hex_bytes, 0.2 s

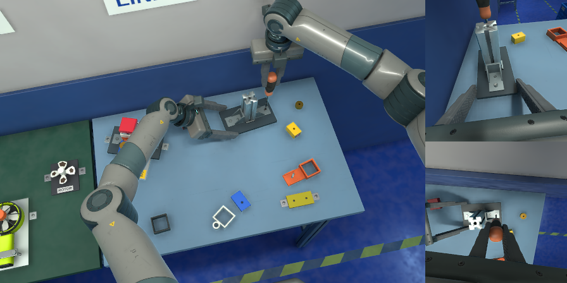R 140 944 643, 0 100 0, 99 0 13, 27. L 18 1105 599, 70 67 24, 33 0 -94, 94. Base. Camera 1123, -3 90 43, 100 3 0

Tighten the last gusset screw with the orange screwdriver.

80480A801808801A09DED800800800800800800504800800800
